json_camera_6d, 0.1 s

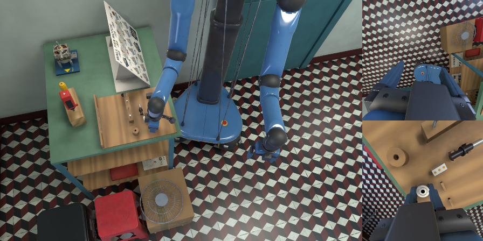R -143 34 1475, -15 45 88, 6 -89 46, 33. L 361 168 1311, -4 46 89, -99 -15 3, 94. Base. Camera 1356, 4 -46 -89
{"right": {"position": [-0.143, 0.034, 1.475], "rotation": [-0.988, -0.118, -0.103, 0.058, -0.887, 0.458], "gripper": 0.033}, "left": {"position": [0.361, 0.168, 1.311], "rotation": [-0.148, 0.876, -0.459, -0.988, -0.150, 0.032], "gripper": 0.094}, "base": [0.000, 0.000, 0.000]}

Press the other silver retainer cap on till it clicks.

{"right": {"position": [-0.143, 0.034, 1.475], "rotation": [-0.988, -0.117, -0.104, 0.057, -0.887, 0.458], "gripper": 0.000}, "left": {"position": [0.361, 0.168, 1.311], "rotation": [-0.148, 0.876, -0.459, -0.988, -0.150, 0.032], "gripper": 0.094}, "base": [0.000, 0.000, 0.000]}
